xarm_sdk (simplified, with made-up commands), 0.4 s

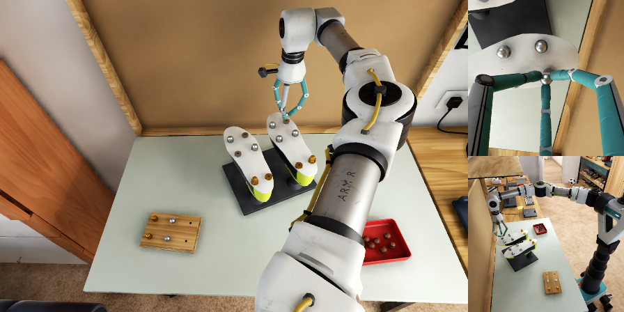R 669 -462 210, 0 1 -100, 82 -57 -1, 14, tips 0 -13 199, 12 7 198, -11 6 199. Camera 39 -208 852, 61 -6 -79, -19 -98 -7
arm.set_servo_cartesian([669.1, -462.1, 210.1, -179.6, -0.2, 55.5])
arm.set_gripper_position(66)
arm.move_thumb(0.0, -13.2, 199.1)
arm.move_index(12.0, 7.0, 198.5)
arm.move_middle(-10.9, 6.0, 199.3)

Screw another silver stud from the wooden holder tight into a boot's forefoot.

arm.set_servo_cartesian([673.5, -467.9, 210.2, -180.1, 0.2, 56.5])
arm.set_gripper_position(2)
arm.move_thumb(0.0, -7.2, 197.1)
arm.move_index(4.6, 3.2, 195.8)
arm.move_middle(-2.9, 1.0, 196.3)
